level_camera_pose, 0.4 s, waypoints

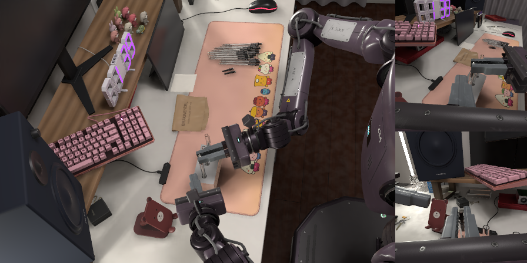R -111 918 540, -97 8 -22, -22 0 98, 9. L -129 902 464, -21 34 92, 97 0 22, 0. Base. Camera 1837, -11 82 56, 99 13 0
R472730385403508478478500598009 L468726366479534592597500522000 B500500500

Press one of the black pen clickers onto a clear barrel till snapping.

R473734385403511478478500598000 L468725366
